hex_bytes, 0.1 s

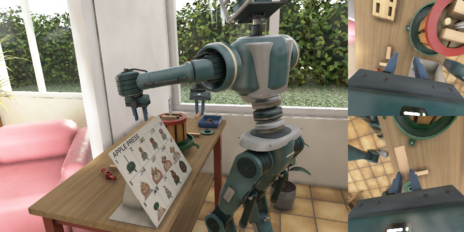R 116 477 1540, -8 98 -19, -94 -1 34, 21. L -188 419 1326, 7 98 20, 94 0 -33, 41. Base. Camera 648, -2 30 95, 100 6 0

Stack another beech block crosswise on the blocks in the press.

8C584F723800800800FFF75777C8D8800800800A1A800800800
